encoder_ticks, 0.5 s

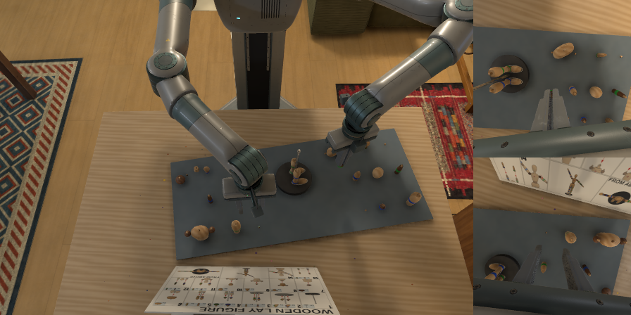R joints 92 3 -93 47 -87 89 -142, 772 -18 136, 0 0 -100, 10 -99 0, 44. L joints 107 42 -114 102 -81 75 -102, 614 254 129, 0 0 -100, -37 93 0, 4. Torso joints 760. Base. Camera 1128 7 1089, -48 -6 -88, -3 100 -6
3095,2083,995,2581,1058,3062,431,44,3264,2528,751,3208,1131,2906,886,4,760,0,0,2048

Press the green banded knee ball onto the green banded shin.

3072,2075,988,2463,1051,3049,320,44,3283,2410,781,3254,1164,2899,1065,0,760,0,0,2048
